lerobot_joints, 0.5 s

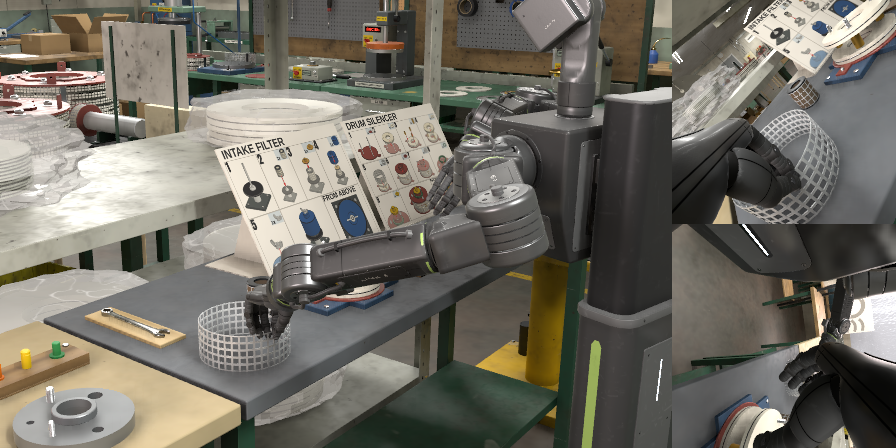R joints 94 19 -84 138 75 -50 -14, 255 112 182, 40 33 -85, -64 77 0, 56, tips 12 5 105, 18 73 105, 3 74 105, -10 74 102, -23 75 92. L joints 89 143 -107 110 137 -43 -73, 193 556 61, 25 -4 -97, -95 17 -25, 0, tips 15 -35 104, 18 -43 106, 4 -40 105, -11 -40 101, -24 -40 92. Torso joints 642. Base. Camera -868 1276 614, 75 -60 -28, -62 -78 1
{"right_j1.pos": 93.8, "right_j2.pos": 19.3, "right_j3.pos": -83.9, "right_j4.pos": 137.9, "right_j5.pos": 74.9, "right_j6.pos": -50.2, "right_j7.pos": -13.7, "right_grip.pos": 70, "right_thumb_x.pos": 12.3, "right_thumb_y.pos": 4.7, "right_thumb_z.pos": 104.6, "right_index_x.pos": 17.9, "right_index_y.pos": 73.2, "right_index_z.pos": 105.4, "right_middle_x.pos": 3.2, "right_middle_y.pos": 73.8, "right_middle_z.pos": 105.4, "right_ring_x.pos": -10.4, "right_ring_y.pos": 73.8, "right_ring_z.pos": 101.8, "right_little_x.pos": -23.0, "right_little_y.pos": 75.3, "right_little_z.pos": 91.6, "left_j1.pos": 88.7, "left_j2.pos": 143.1, "left_j3.pos": -107.4, "left_j4.pos": 109.7, "left_j5.pos": 136.5, "left_j6.pos": -42.6, "left_j7.pos": -73.0, "left_grip.pos": 0, "left_thumb_x.pos": 15.4, "left_thumb_y.pos": -34.7, "left_thumb_z.pos": 103.7, "left_index_x.pos": 17.7, "left_index_y.pos": -43.1, "left_index_z.pos": 105.8, "left_middle_x.pos": 4.1, "left_middle_y.pos": -40.5, "left_middle_z.pos": 104.7, "left_ring_x.pos": -10.7, "left_ring_y.pos": -39.9, "left_ring_z.pos": 101.4, "left_little_x.pos": -23.5, "left_little_y.pos": -40.2, "left_little_z.pos": 91.9, "t1.pos": 641.8, "forward.pos": 0.0, "left.pos": 0.0, "turn_left.pos": 0.0}

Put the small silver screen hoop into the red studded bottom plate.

{"right_j1.pos": 93.7, "right_j2.pos": 19.4, "right_j3.pos": -84.0, "right_j4.pos": 137.9, "right_j5.pos": 74.8, "right_j6.pos": -50.2, "right_j7.pos": -13.7, "right_grip.pos": 70, "right_thumb_x.pos": 12.4, "right_thumb_y.pos": 4.8, "right_thumb_z.pos": 104.6, "right_index_x.pos": 17.9, "right_index_y.pos": 73.2, "right_index_z.pos": 105.4, "right_middle_x.pos": 3.3, "right_middle_y.pos": 74.7, "right_middle_z.pos": 105.4, "right_ring_x.pos": -10.4, "right_ring_y.pos": 73.8, "right_ring_z.pos": 101.8, "right_little_x.pos": -23.0, "right_little_y.pos": 75.3, "right_little_z.pos": 91.8, "left_j1.pos": 86.1, "left_j2.pos": 143.6, "left_j3.pos": -101.7, "left_j4.pos": 111.2, "left_j5.pos": 137.7, "left_j6.pos": -45.3, "left_j7.pos": -70.1, "left_grip.pos": 0, "left_thumb_x.pos": 18.4, "left_thumb_y.pos": -72.7, "left_thumb_z.pos": 77.7, "left_index_x.pos": 14.7, "left_index_y.pos": -15.9, "left_index_z.pos": 89.7, "left_middle_x.pos": 4.1, "left_middle_y.pos": -29.3, "left_middle_z.pos": 97.7, "left_ring_x.pos": -9.5, "left_ring_y.pos": -36.1, "left_ring_z.pos": 99.5, "left_little_x.pos": -23.5, "left_little_y.pos": -40.1, "left_little_z.pos": 91.9, "t1.pos": 642.4, "forward.pos": 0.2, "left.pos": 0.1, "turn_left.pos": 0.0}
